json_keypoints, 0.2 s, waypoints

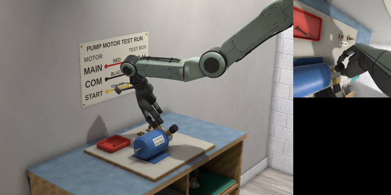R 616 -10 118, -68 18 -71, 36 -76 -54, 0, tips 6 46 148, 35 73 150, 8 54 83, -13 49 75. Base. Camera -63 1484 751, 42 -86 -30, -90 -44 0
{"arm": {"points": [697.2, -32.2, 203.2, 612.4, -2.8, 122.9, 619.7, -18.0, 112.2], "thumb": [6.3, 46.1, 148.2], "index": [35.5, 73.2, 149.9], "middle": [8.5, 53.9, 83.4], "ring": [-13.4, 49.4, 74.7]}, "base": [0.0, 0.0, 0.000]}

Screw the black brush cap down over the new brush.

{"arm": {"points": [696.8, -31.6, 204.0, 611.4, -1.8, 124.5, 619.0, -17.8, 113.1], "thumb": [1.3, 40.1, 148.2], "index": [38.5, 73.2, 148.9], "middle": [8.5, 53.9, 82.6], "ring": [-13.4, 49.4, 73.9]}}
